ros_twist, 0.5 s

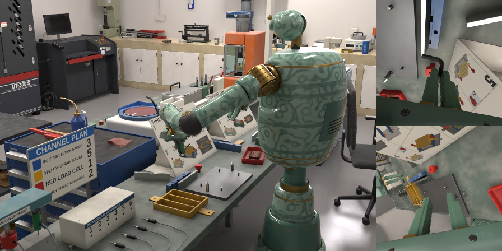R 421 -66 1034, 2 69 -72, -1 -72 -69, 26. L 432 284 942, -1 -35 -94, 98 16 -7, 6. Base. Camera -958 1674 1669, 67 -69 -29, -72 -69 -1

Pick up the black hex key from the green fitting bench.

right_twist: {linear: {x: 0.004, y: 0.054, z: -0.040}, angular: {x: 0.04, y: 0.00, z: 0.01}}
right_gripper: {position: 0.026}
left_twist: {linear: {x: 0.008, y: -0.236, z: 0.032}, angular: {x: -0.35, y: -0.64, z: -1.33}}
left_gripper: {position: 0.000}
cmd_vel: {linear: {x: 0.000, y: 0.000}, angular: {z: 0.000}}
